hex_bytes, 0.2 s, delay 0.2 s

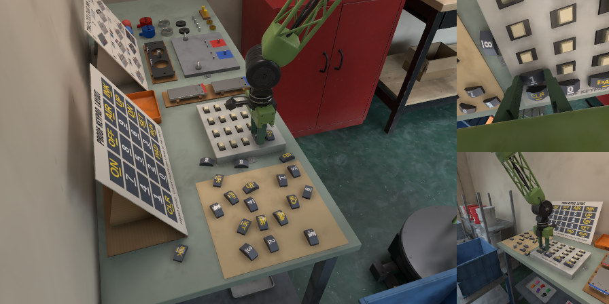R 83 725 793, 0 100 1, -28 -1 96, 40. Base. Camera 1613, 0 70 71, 100 0 0

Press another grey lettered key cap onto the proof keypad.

800800800800800800795800800800
